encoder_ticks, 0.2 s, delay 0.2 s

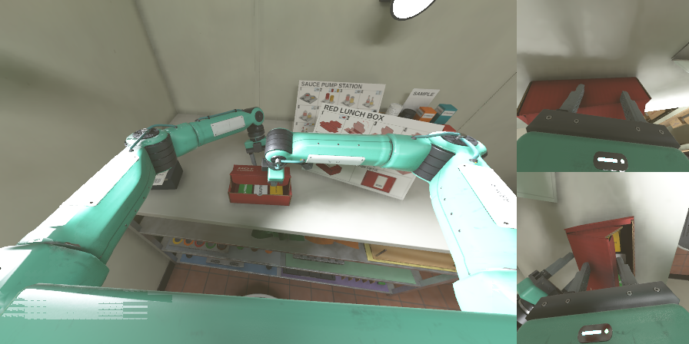R joints 85 25 -92 111 -115 87 -3, 557 -31 118, 33 0 -95, -95 0 -33, 50. L joints 81 10 -92 53 110 -88 37, 669 7 61, -37 -26 -89, -2 -96 28, 70. Torso joints 690. Base. Head 3 47. Camera 136 4 599, 67 4 -74, 5 -100 0
3010,2328,1002,3309,735,3034,2018,50,2966,2162,1006,2654,3303,1052,2467,70,690,0,0,2048,2083,2587

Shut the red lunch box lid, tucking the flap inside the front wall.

2994,2329,977,3360,666,3031,2069,50,2965,2161,1006,2651,3303,1050,2465,70,689,0,0,2048,2083,2587
